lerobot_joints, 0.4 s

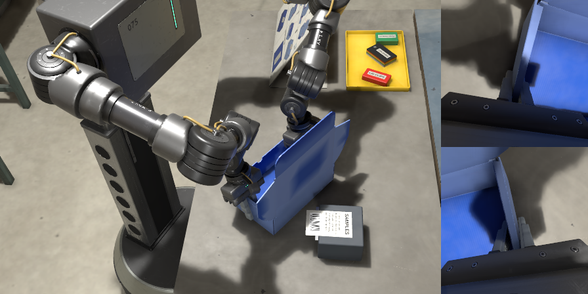R joints 78 0 -126 103 -68 -35 29, 429 -85 25, 31 -10 -95, -22 -97 3, 17. L joints 75 23 -115 102 -56 -30 -28, 471 155 27, 20 -5 -98, -22 -98 0, 9. Torso joints 834. Base. Camera 933 -772 1259, -43 51 -75, 83 55 -11
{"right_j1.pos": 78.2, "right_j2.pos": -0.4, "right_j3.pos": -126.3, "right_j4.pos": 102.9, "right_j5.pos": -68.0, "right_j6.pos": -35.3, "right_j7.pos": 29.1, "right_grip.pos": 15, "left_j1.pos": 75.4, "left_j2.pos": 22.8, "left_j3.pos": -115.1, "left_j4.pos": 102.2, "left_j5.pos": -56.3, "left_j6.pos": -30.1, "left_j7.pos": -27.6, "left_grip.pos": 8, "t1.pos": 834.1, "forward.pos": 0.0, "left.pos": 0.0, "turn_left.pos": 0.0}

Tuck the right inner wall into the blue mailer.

{"right_j1.pos": 77.9, "right_j2.pos": -6.4, "right_j3.pos": -129.4, "right_j4.pos": 102.0, "right_j5.pos": -77.1, "right_j6.pos": -40.0, "right_j7.pos": 39.8, "right_grip.pos": 0, "left_j1.pos": 75.3, "left_j2.pos": 22.9, "left_j3.pos": -115.0, "left_j4.pos": 101.9, "left_j5.pos": -56.0, "left_j6.pos": -29.9, "left_j7.pos": -28.0, "left_grip.pos": 0, "t1.pos": 834.0, "forward.pos": 0.0, "left.pos": 0.0, "turn_left.pos": 0.0}
